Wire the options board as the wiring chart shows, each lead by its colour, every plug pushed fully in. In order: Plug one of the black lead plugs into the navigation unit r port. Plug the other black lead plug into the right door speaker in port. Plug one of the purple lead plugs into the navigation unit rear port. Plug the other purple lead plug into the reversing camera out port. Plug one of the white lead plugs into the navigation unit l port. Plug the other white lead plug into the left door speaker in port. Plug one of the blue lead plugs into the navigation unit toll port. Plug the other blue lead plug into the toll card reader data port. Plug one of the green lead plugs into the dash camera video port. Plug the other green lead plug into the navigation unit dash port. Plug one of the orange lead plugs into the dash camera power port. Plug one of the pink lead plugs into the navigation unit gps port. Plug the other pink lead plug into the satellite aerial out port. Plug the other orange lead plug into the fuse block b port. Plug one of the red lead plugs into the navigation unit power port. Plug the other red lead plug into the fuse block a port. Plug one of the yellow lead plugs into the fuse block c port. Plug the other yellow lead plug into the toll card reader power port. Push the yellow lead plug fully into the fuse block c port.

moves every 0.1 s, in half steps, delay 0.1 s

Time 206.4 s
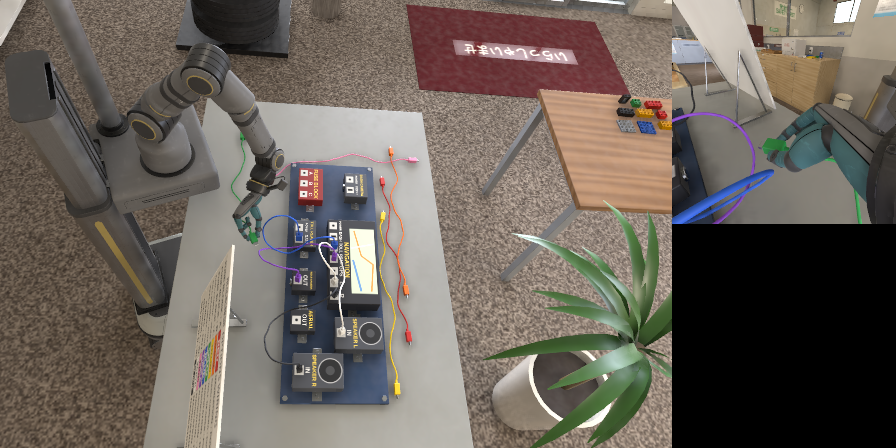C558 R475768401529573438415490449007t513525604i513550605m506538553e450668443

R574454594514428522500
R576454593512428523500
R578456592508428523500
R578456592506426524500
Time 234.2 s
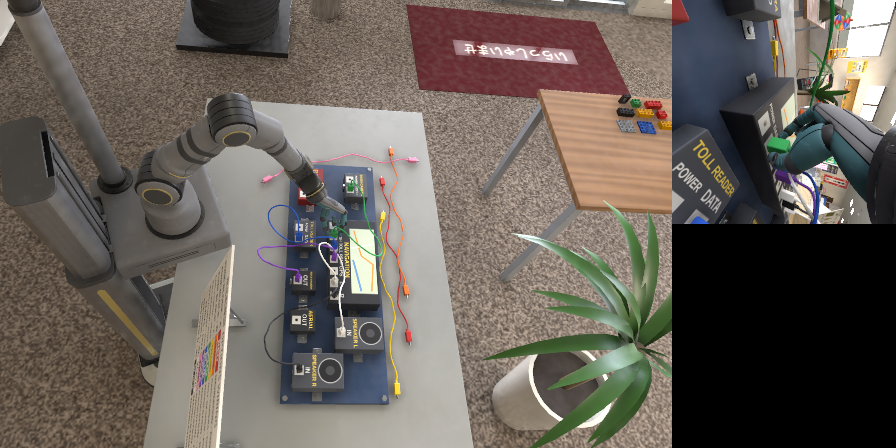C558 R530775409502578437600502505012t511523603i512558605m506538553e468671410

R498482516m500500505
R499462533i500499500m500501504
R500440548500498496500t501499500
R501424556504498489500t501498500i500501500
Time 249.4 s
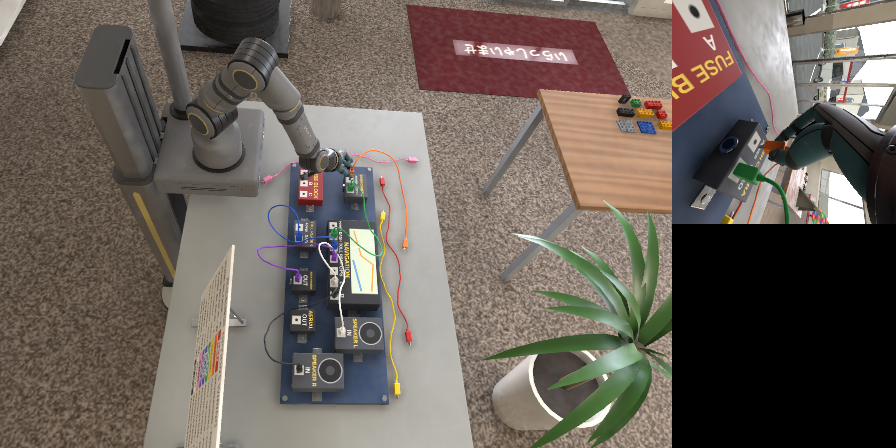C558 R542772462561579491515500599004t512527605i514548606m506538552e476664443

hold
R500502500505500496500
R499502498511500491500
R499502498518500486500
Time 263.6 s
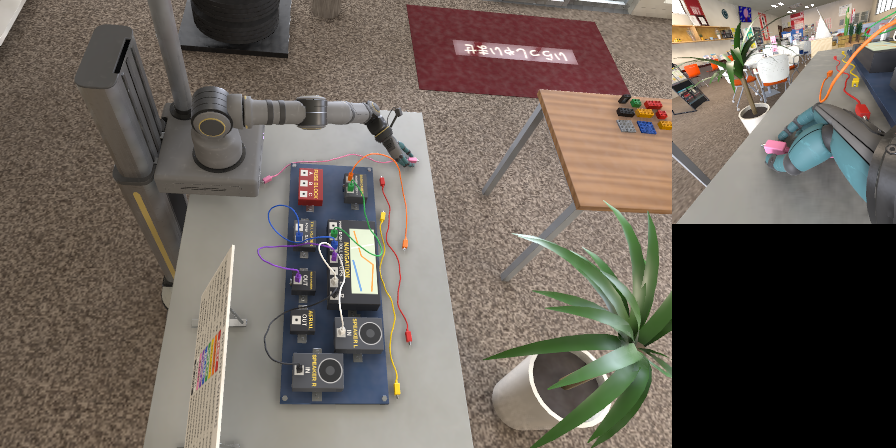C558 R598792494582558501501500400014t513521604i513558605m505537562e509726475

Rt500503501i500495500
Ri500495500
Rt499503500i500495500
Rt499505500i500495500
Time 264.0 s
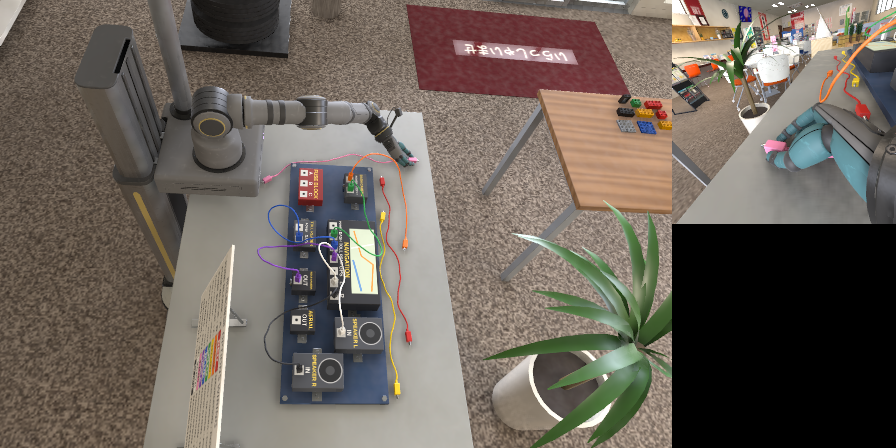C558 R597792494582558501501500400008t514524605i513552605m505537562e509726474

Rt499506500i500494500
Rt499502499i500498499
Rt500511496i502489495m500500499
Rt501521491i504480490m500500497
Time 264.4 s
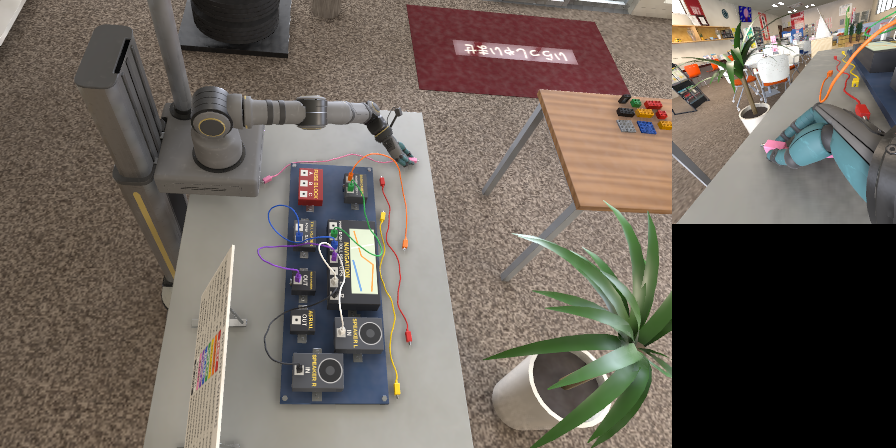C558 R597792494582558501501500400005t513526605i513549606m505537562e509726474

Rt501520492
Rt500512496i502489496m500500497
Rm500500497
hold
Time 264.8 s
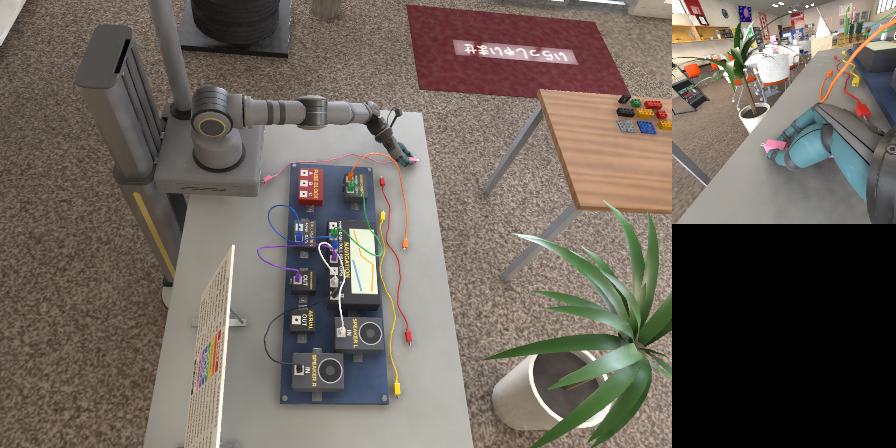C558 R598792494582558501501500400003t514527604i513548605m505537559e509726474

Rm500500497
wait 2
R492472501m500500498
R482446504
R471420504
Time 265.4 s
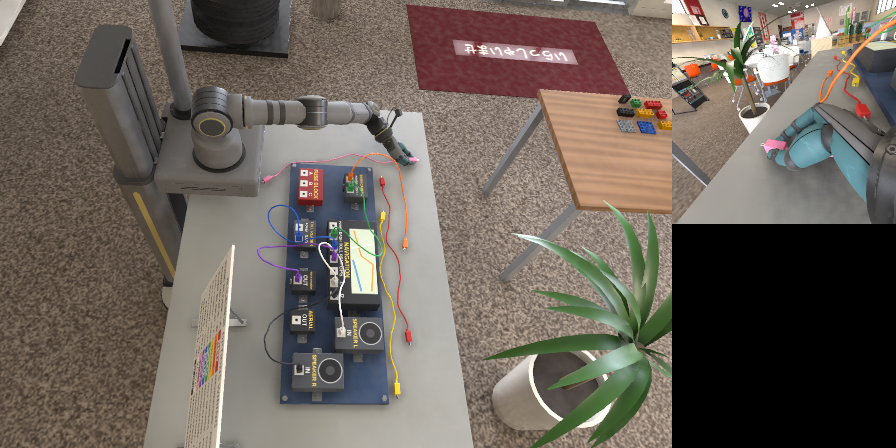C558 R597792494582558501501500400003t513527604i514548605m505537555e509726474

R461410502m500501498e506420460
R454408501t501514495i502486494e501420453
R447408499t502517494i503483493
R443410499t502519493i503481492
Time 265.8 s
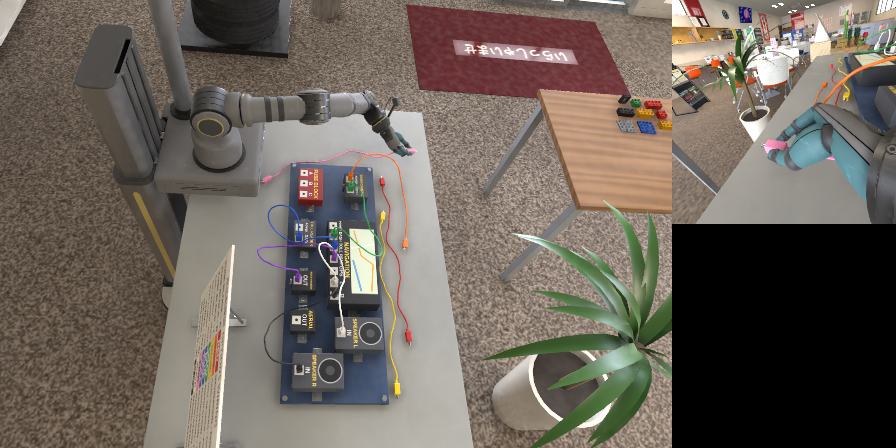C558 R592780495582558501501500400004t513527604i513548605m505538553e510715469

R440412498t503522491i504479490
R438412499t503524490i502477488
R438412499t505525489i502476487
R437414495
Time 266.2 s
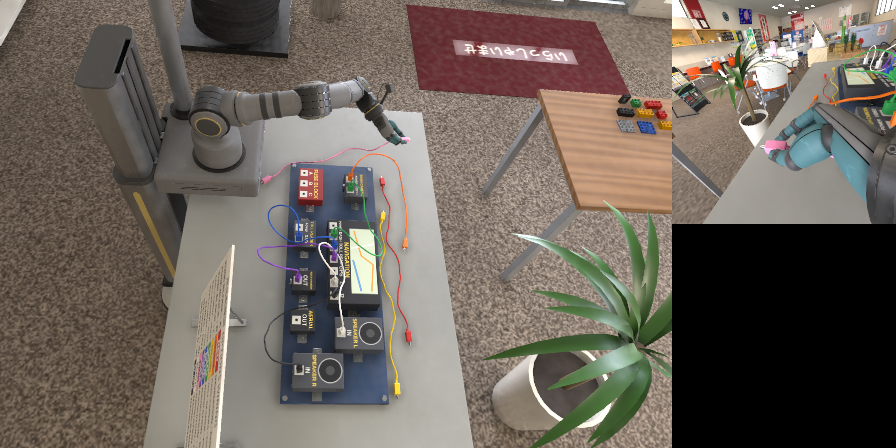C558 R584767495582558501502500400003t512527604i514548605m505538553e508703463

R433418492
R429424483
R423432475
R421436469e461436456
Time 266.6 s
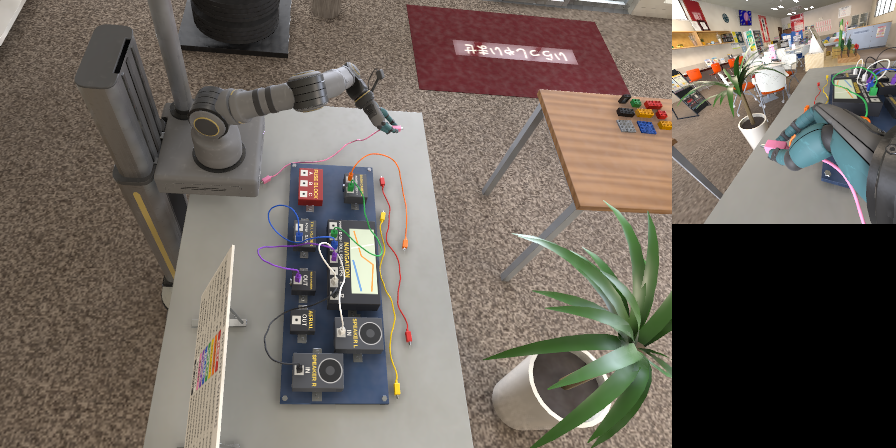C558 R575756495582558501501500400003t513527604i514548605m505538553e505692458

R420438468
R419440466
R419440466
R422438467
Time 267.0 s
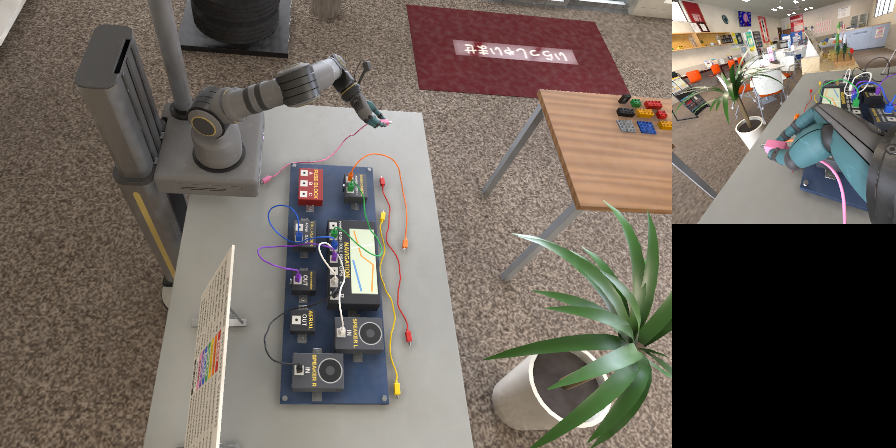C558 R564746491582558502502500400003t513527604i514548605m505538553e498682452

R427434469e438442464
R446424476e438448468
R467416480e442454473
R496420467495504502500e450464476
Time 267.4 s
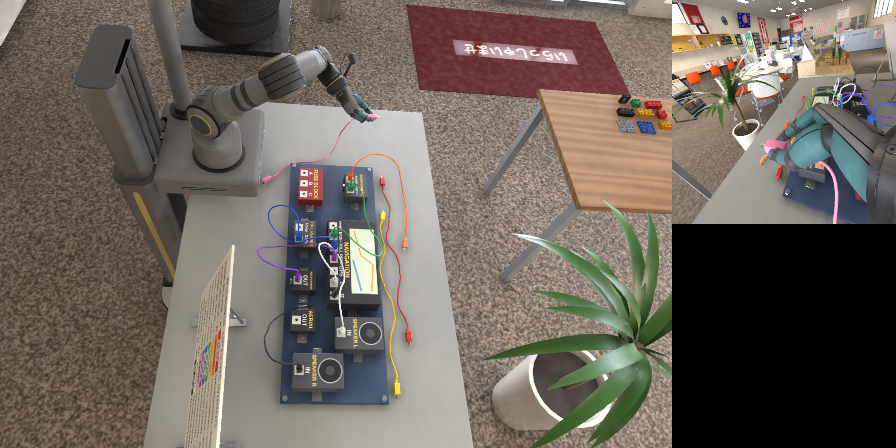C558 R552737486582558501502500400003t513527604i514548605m505538553e489673446

R522434446490508502500
R541468414483512505500t503519493i503482492
R552500390476514506500t503511497i502490496
R553524372471510508500i501489496
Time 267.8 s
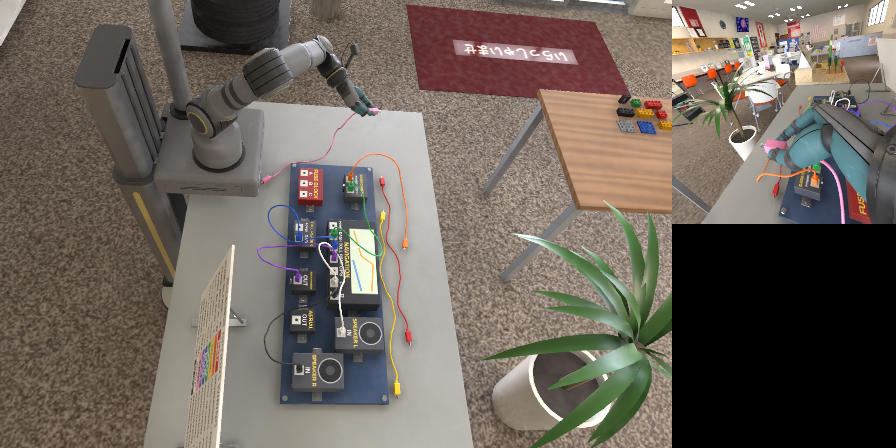C558 R551726481581558498499498400003t513527604i514548605m505538553e482668443

R549536363465504511500e493510468
R540542358461494515500t502515495i502486494e486508464
R531546353456488519500t501517494i503484493e480506461
R521546351452478526500t501520493i504481492e470498463
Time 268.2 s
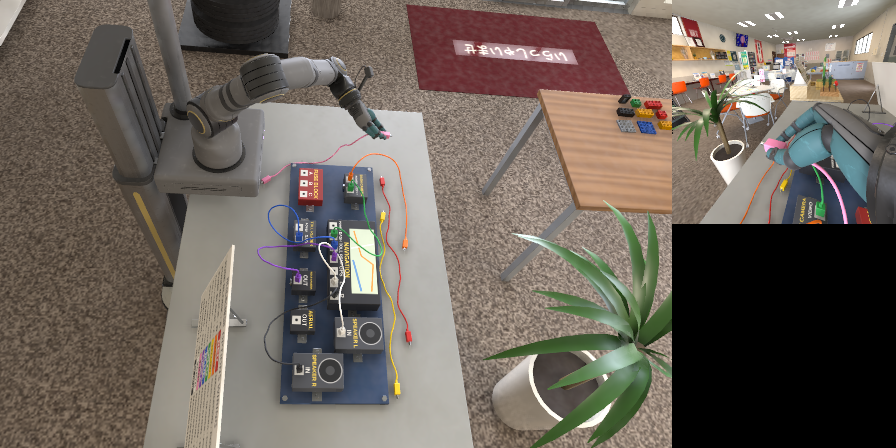C558 R559730459577561484496480402004t515527604i513548605m505538553e481669439

R513548352450472531500t501522491i504479490e462492464
R501546355450466535500t502524489i505477488e453486468
R493546361452462539500t501525489i505476487
R484544369452458541500
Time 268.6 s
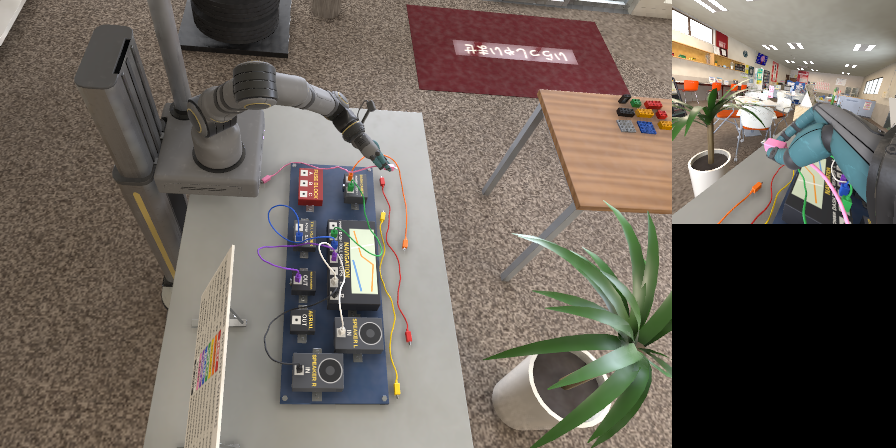C558 R562737437571567477512457410003t516528604i513548605m505538553e476669433

R475542380455456542500
R468540389458454543500
R464536398459454545500
R460536404459454545500
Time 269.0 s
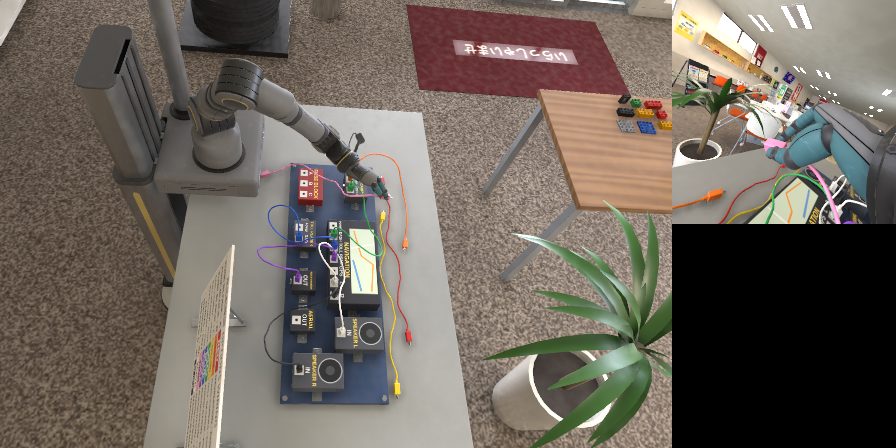C558 R559743419561575475540443428003t516528604i513548605m505538553e469666431

R457534412459454545500e453490488
R454532420459454545500t500522490i505478489e455494487
R453530424461454546500t500525489i505476487
R452528432460454544500t499518493i504482492
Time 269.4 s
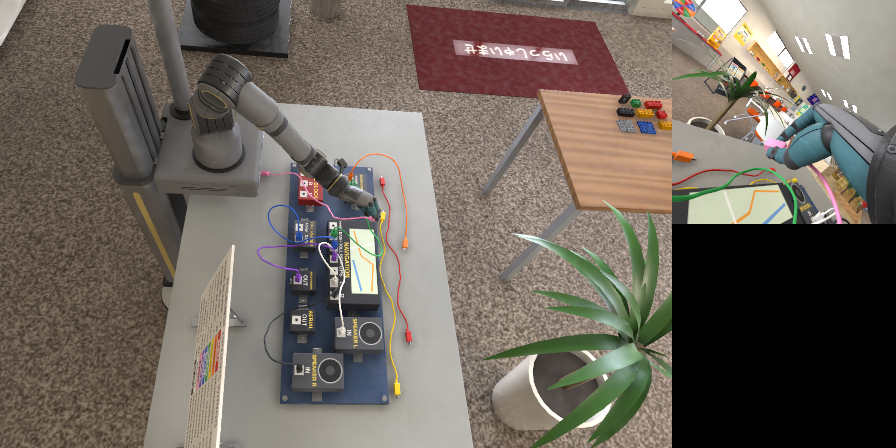C558 R552749405549582471568443454003t516528604i513548605m505538553e462664429

R452526436459454545500t498511497i502489496
R452526440459454545500
R452524445459454545500
R451524449459454545500t499512496
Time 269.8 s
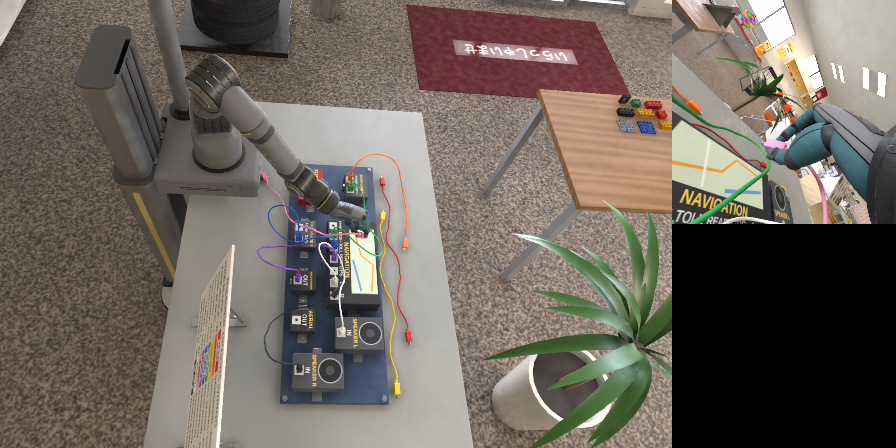C558 R545753395538585463587454484004t515526605i513548605m505538553e456664428

R450522452459454545500
R450524456459454545500
R449526459459456545500
R454538466462460539500
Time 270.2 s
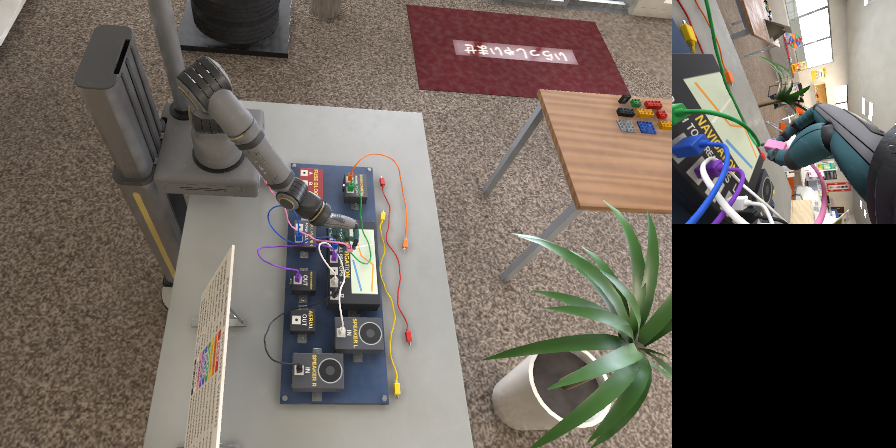C558 R537757387528584453596475513004t514527604i514548605m505538553e452664426

R461550471469466533500
R474562481479478522500
R486564489489488514500
R497550497
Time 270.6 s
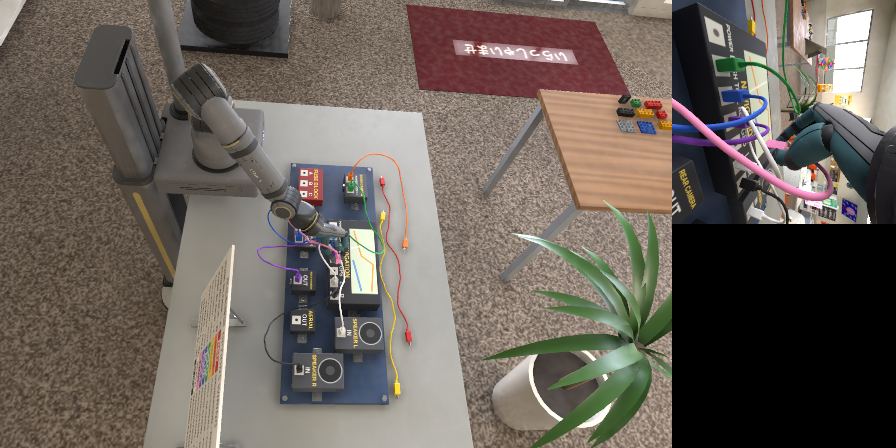C558 R531763382523579444594497534004t513527604i514548605m505538553e451666423

hold
hold
R500504500
hold
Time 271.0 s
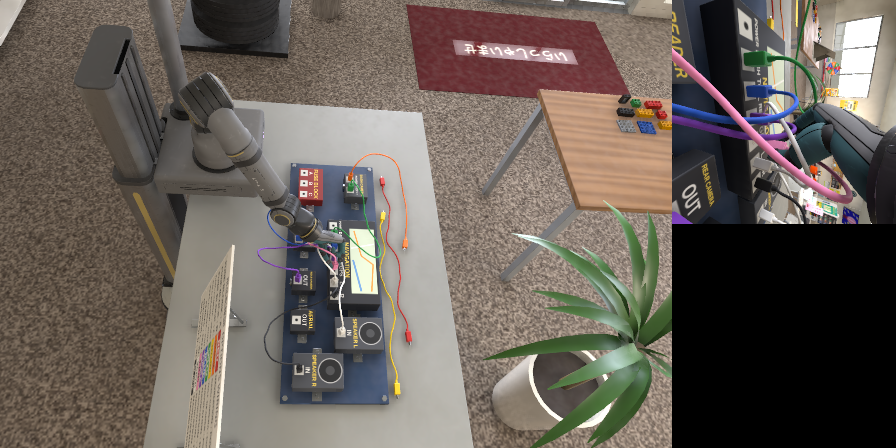C558 R530769382522579442593500536004t513527604i514548605m505538553e454669420

hold
hold
hold
hold
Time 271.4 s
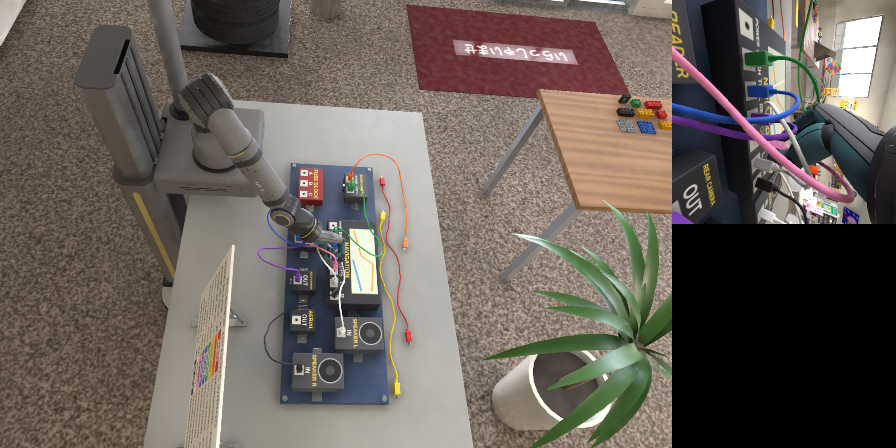C558 R530769382522579442593500536004t513527604i514548605m505538553e454669420

R502500504
hold
hold
hold
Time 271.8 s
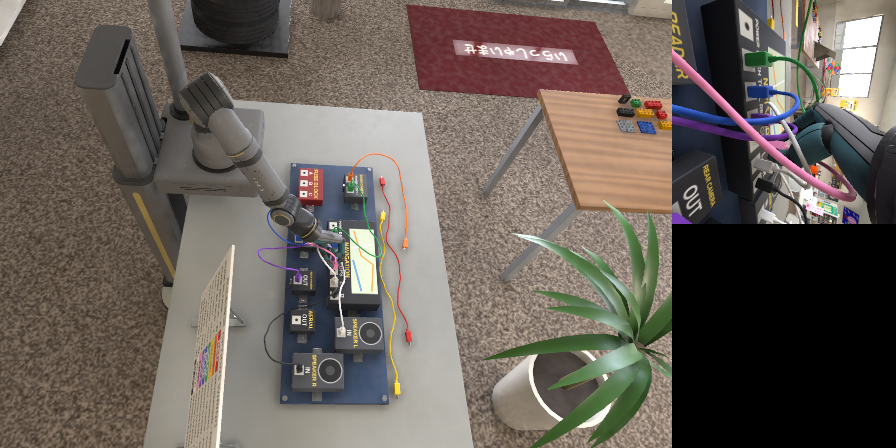C558 R530769382522579442593500536004t513527604i514548605m505538553e454669420

hold
hold
hold
hold
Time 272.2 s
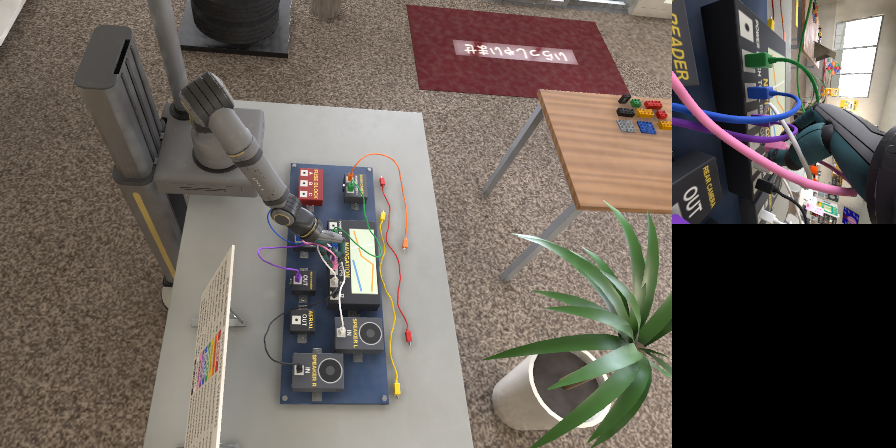C558 R530769382522579442593500536004t513527604i514548605m505538553e454668420

hold
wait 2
R504506498507500501500
R505512496512500503500
R505512496514500502500
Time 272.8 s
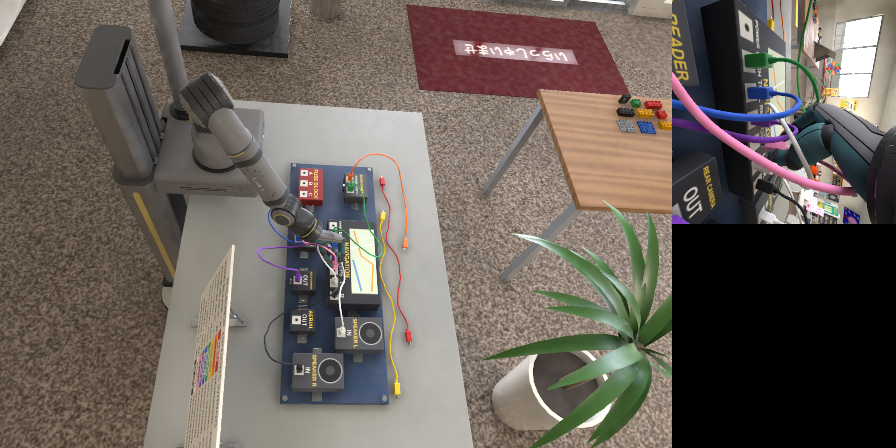C558 R530770382522580443593500536004t513527604i514548605m505538553e454669420

R502510495
R502508499
R500508500
R500510500
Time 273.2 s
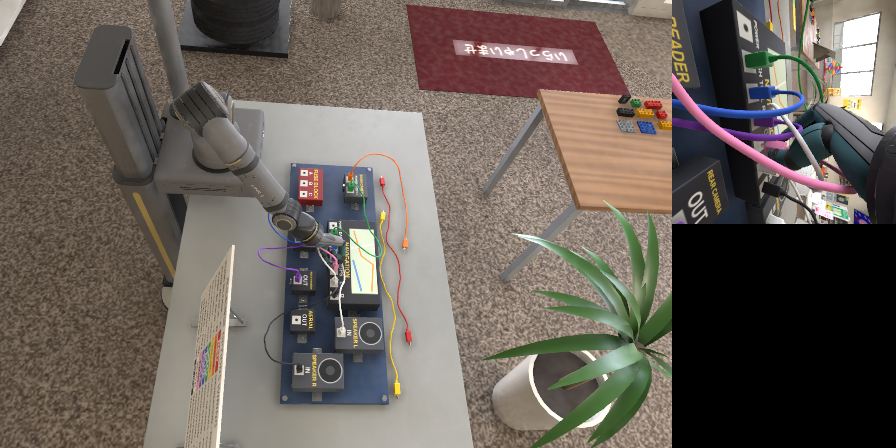C558 R530771382521583448593499536004t513527604i514548605m505538553e452671416

R500510500
hold
hold
Rt501515495i502485494
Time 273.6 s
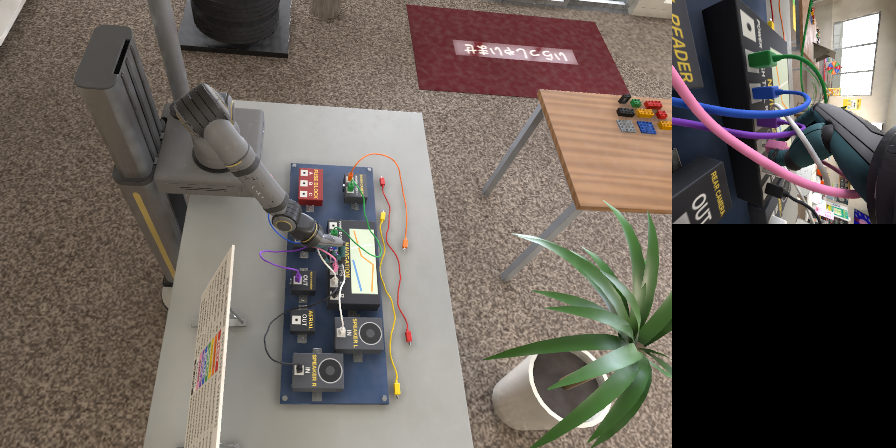C558 R530773382521583448593499536004t513527604i514548605m505538553e452672416

Rt502518494i503483493
Rt502520492i504480491
Rt503523491i505478489
Rt503525490i505476488
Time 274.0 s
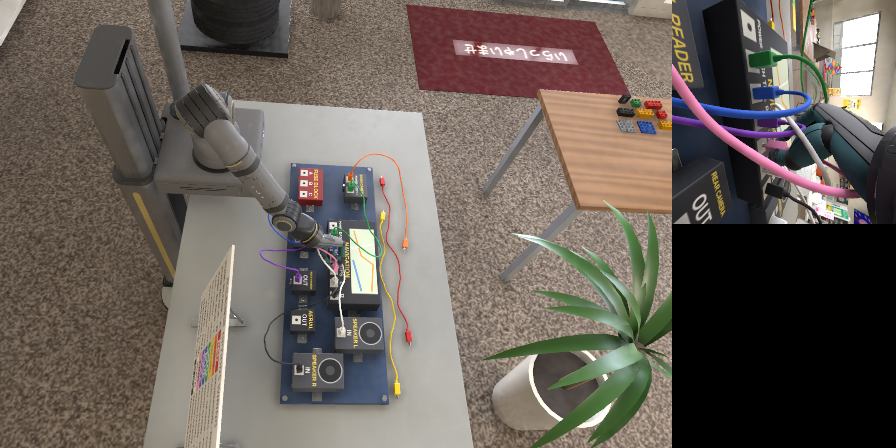C558 R530773382521583448593499536003t512527604i513548605m505538553e452672416

Rt503526489i505474487
hold
hold
R502506499t504530485i506470483
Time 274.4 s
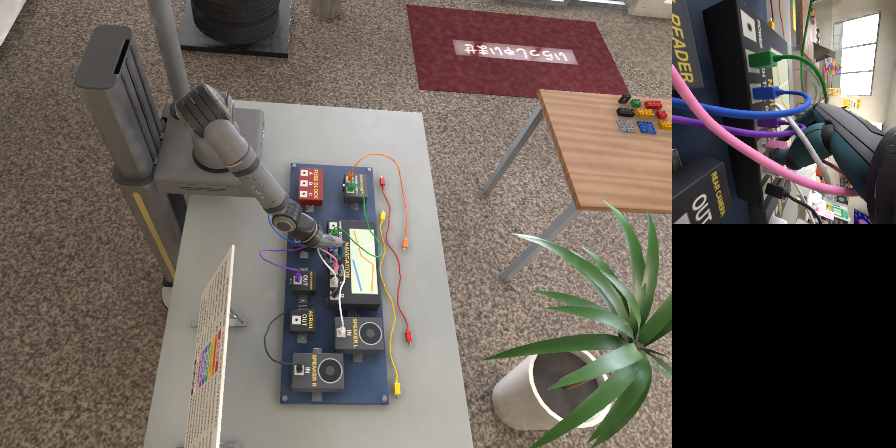C558 R530773382521583448593499536003t512528604i514548605m505538553e452672416

R499510498t505532484i507468481
R498516496t505533483i507467480
R496518495
R494520496
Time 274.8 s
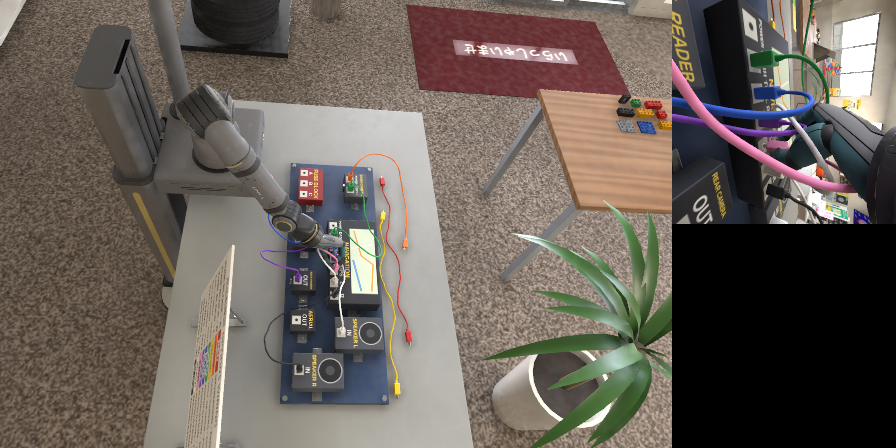C558 R531773382522582448593499536002t511529604i513548606m505538553e453672416

R494522496
R494524496
R494524496
R496522495
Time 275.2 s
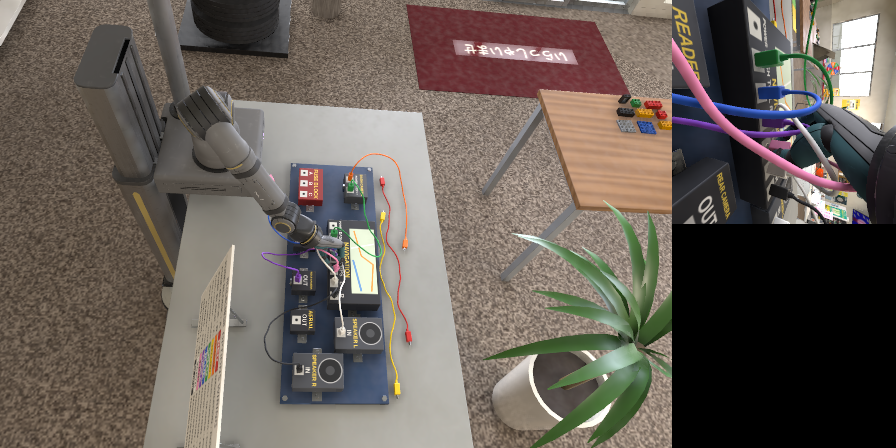C558 R530774382522582447593498536001t509530603i513549606m505538553e453673415

hold
hold
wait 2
R498506496t510528487i507468482m500500501
R502498499t508514495i503482492m500500503
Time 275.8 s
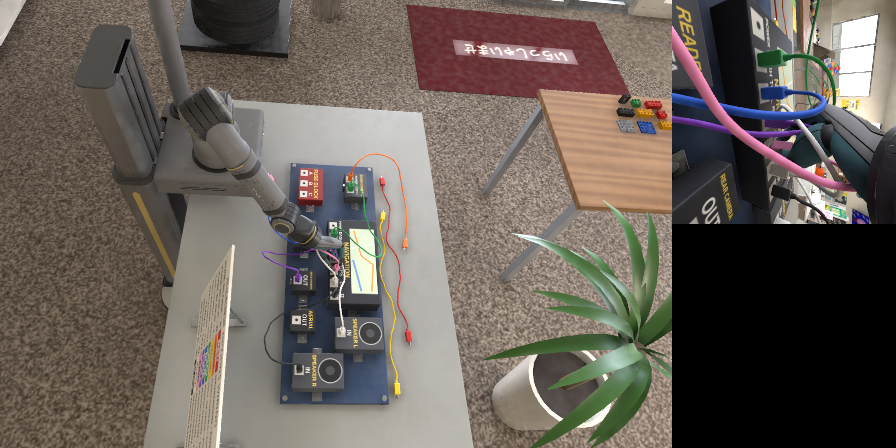C558 R530775382522582447593498536000t506531603i513549606m505538553e454673415

R502496499501496502500t507498500i501500498m500497506
R502494499499490503500t506492501i500507499m500499508
R500494500499484503500t506492502i500507500e456520474
R499490498498482501500t503493501i499507500
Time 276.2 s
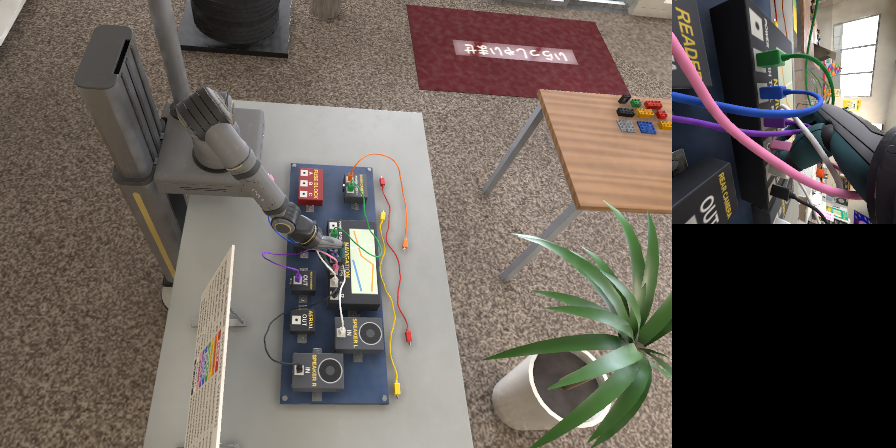C558 R530775382522582448593499537005t511527603i513552605m505536559e453673415

R497490499498482501500t501498500i500502500
R498488495497486499500m500500501
Rt499501500i500499500
hold
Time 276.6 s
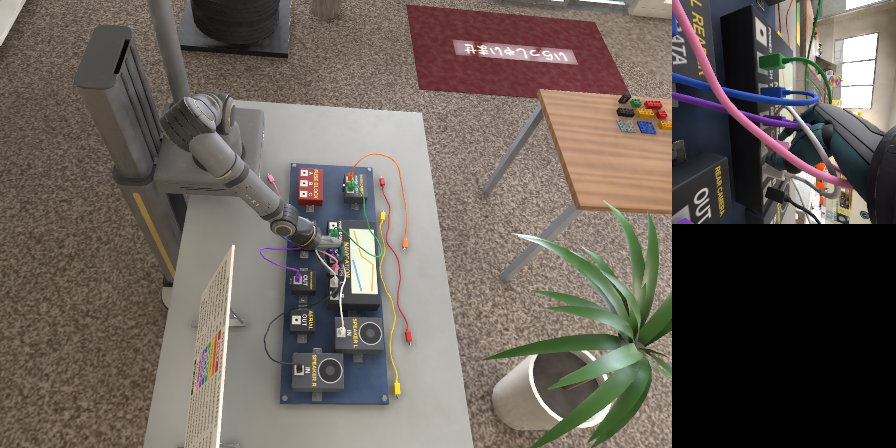C558 R530774382526582450589500546013t514522604i513557605m505537562e444678410

hold
Rt500502500i500499500
Rt500505500i500496500
hold
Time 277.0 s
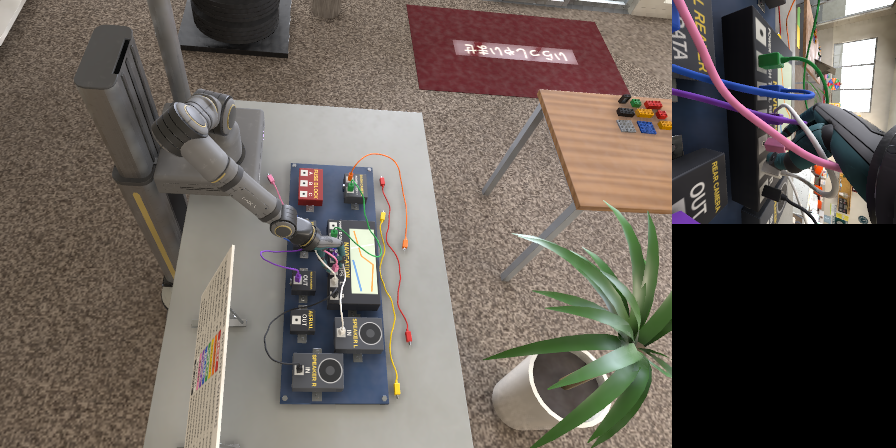C558 R530773381527582449588500547012t513522604i513556605m505537562e441679409

Rt500504500i500496500
Rt500504500i500496500
Rt500504500i500496500
Rt500501500i500499500
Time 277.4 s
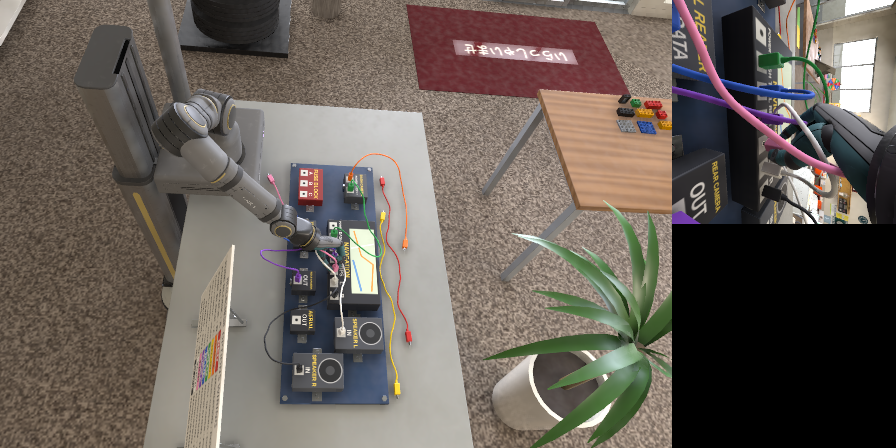C558 R530773381527582449588500547005t513527604i513552605m505537562e441679409

Rt501510497i502489497m500500499
Rt502520492i504480492m500500497
Rt503527488i505474487
Rm500500497
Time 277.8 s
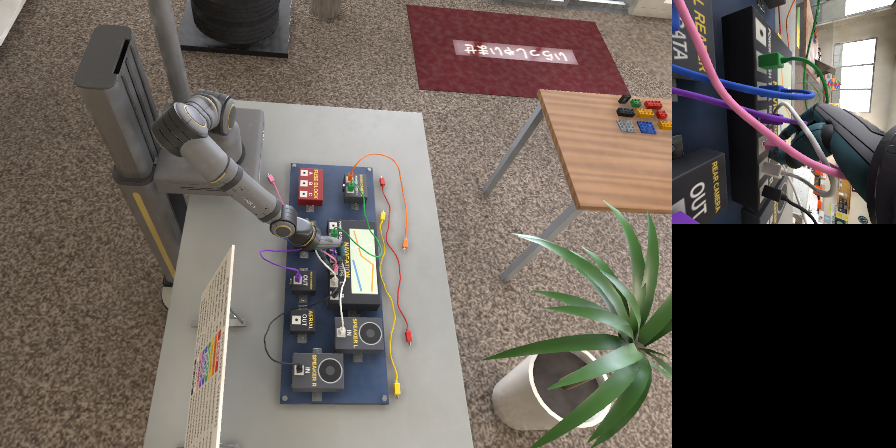C558 R530773381528582449588499547002t513529604i516551606m505537561e441679409

Rm500500497
Ri503474487
Rm500500497
hold
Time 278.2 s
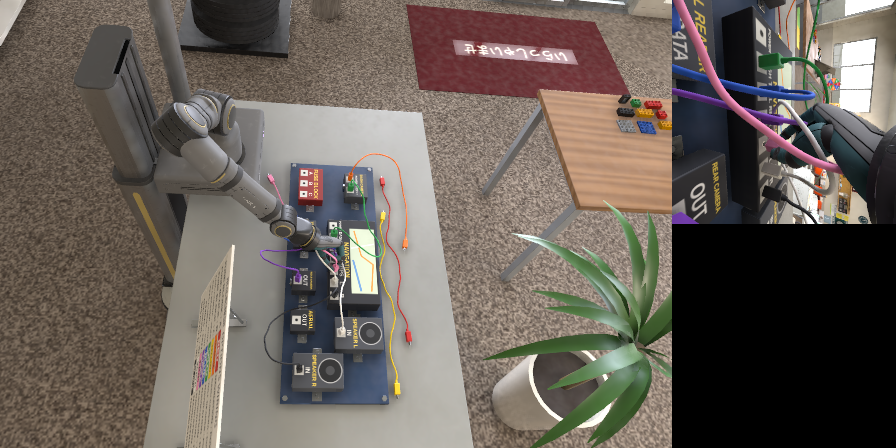C558 R530773381527582450588499547001t511530604i513550605m505537558e441679409

hold
R499504498t505531484i506470483m500500498
R499508498t506532483i507469482m500500498
R497512497t506533482m500500498
R494516496m500501498
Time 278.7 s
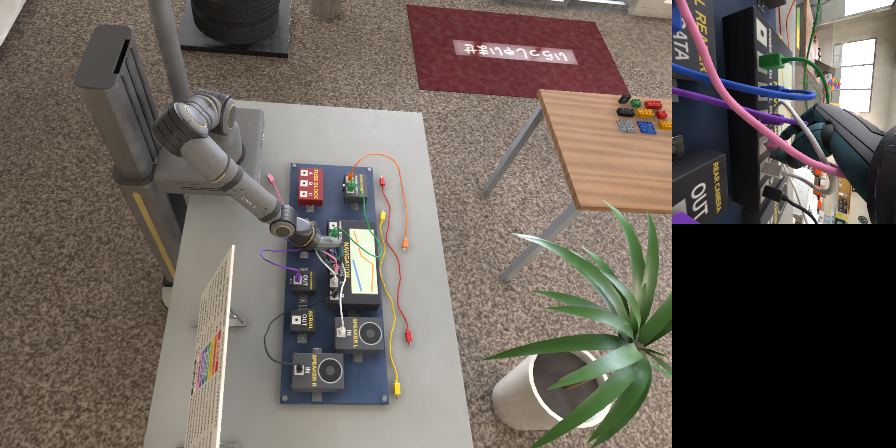C558 R530773381528582449588499547001t511530604i513550605m506537554e441679409

R491518495i507468482
R491520495
R493520494
R495522493
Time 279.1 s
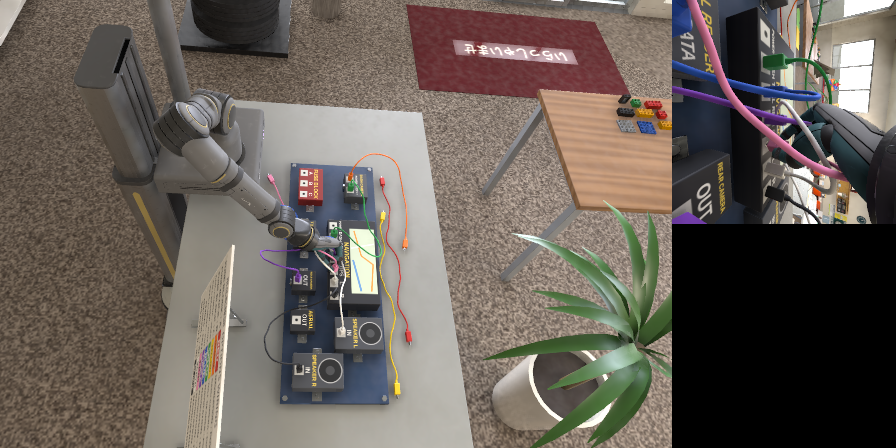C558 R529774382528581449588499547000t509532603i513551606m506538553e442679409

hold
hold
hold
R497512493500500504500
hold
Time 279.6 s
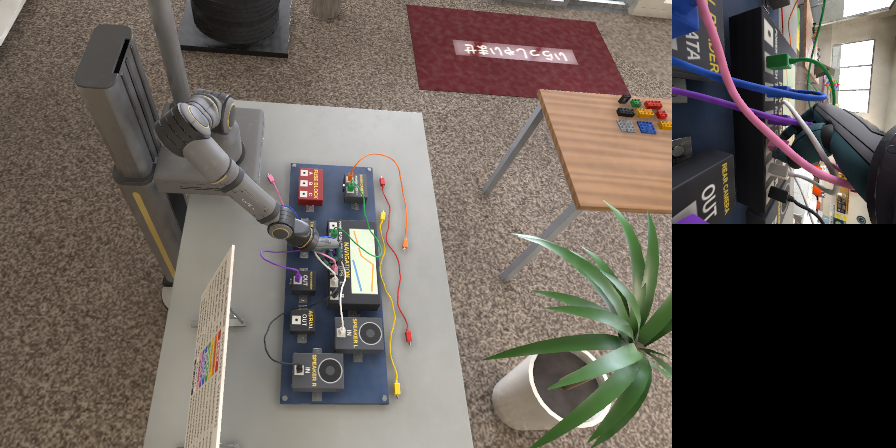C558 R529775382529581449588499547000t509532603i513551606m506538552e443680408

hold
hold
hold
R498508496t507530484i507466481
R500504500t506523489i505473487m500500502
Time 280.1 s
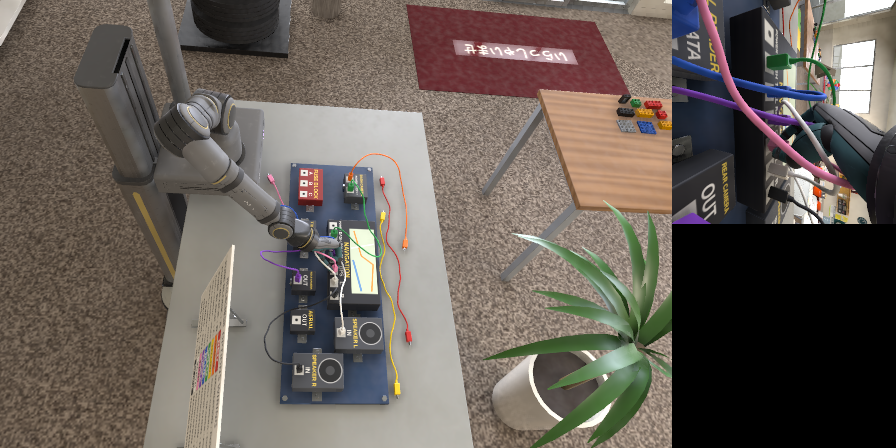C558 R529775382528582449588499548000t510532603i513551606m506538552e442680408

Rt504506498i502490496m500499505
Rt503493501i500502500m500498507
Rt503492501i499504500m500499507
Rt503492501
